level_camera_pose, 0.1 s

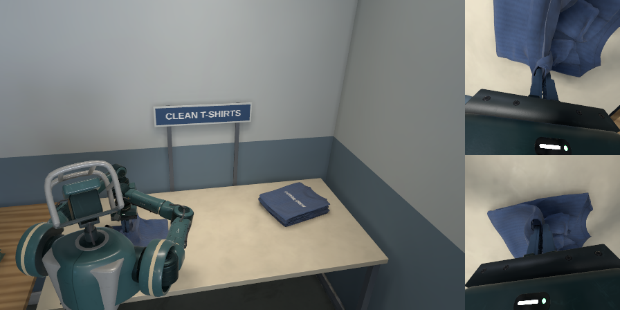R -450 1081 1303, 0 100 0, -98 0 -18, 4. L -483 1079 1482, 14 99 2, -97 14 -20, 4. Base. Camera 2045, 2 46 89, 100 -3 0
R387770576500600500402500482004 L379770621514599502403514480004 B500500500

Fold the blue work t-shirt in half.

R391770576500600500401500483002 L383770621515599502403515481001 B497507509
